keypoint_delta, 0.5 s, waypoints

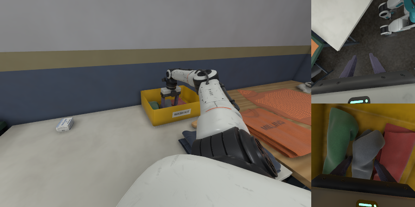R 97 437 719, -2 100 5, 92 0 40, 89. L -398 238 -258, -10 98 15, 91 15 -40, 51. Base. Head -66 29. Camera 460, 0 48 88, 100 0 0

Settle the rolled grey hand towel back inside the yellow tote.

R501501499514499508483499495 L500500500 B500500500
